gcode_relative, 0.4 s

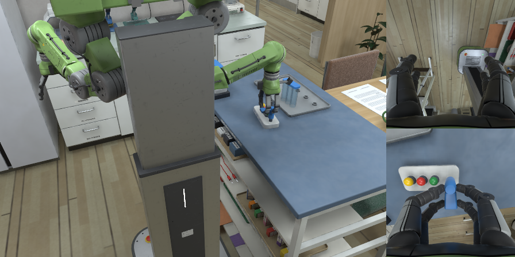R 69 -455 89, 0 0 -100, -99 16 0, 17, tips 18 -17 146, 18 16 146, -18 18 146, -18 -18 146. L 390 358 187, 0 0 -100, 0 -100 0, 126, tips 18 74 147, 18 -74 147, -18 -74 147, -18 74 147. Base. Camera -940 191 841, 77 -24 -59, -32 -95 -4

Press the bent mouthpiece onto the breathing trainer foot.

T1 G91 G1 X-0.2 Y0.7 Z-16.4 A0.0 B0.0 C0.0 S1.9
T2 G91 G1 X0.2 Y0.4 Z-0.2
